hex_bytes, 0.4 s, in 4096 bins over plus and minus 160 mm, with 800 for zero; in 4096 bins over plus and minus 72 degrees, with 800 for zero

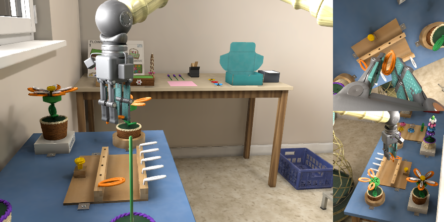R -124 217 735, 0 100 -3, 63 2 78, 29. Camera 377, 1 27 96, 100 -2 0

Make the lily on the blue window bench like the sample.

A52A1B65E81A7E2C17E07
